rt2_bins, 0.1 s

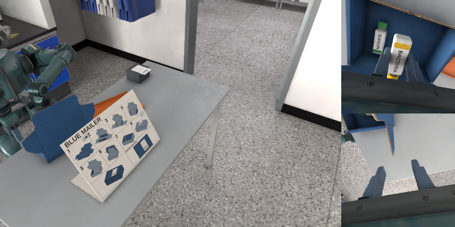R 584 -184 256, -5 1 -100, 100 3 -5, 51. L 494 -6 124, 0 0 -100, 2 100 0, 28. Base. Camera 1485 -365 964, -46 60 -66, 79 61 0

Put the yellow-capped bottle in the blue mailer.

0 128 128 128 128 128 128 138 129 129 118 128 128 126 228 128 128 128
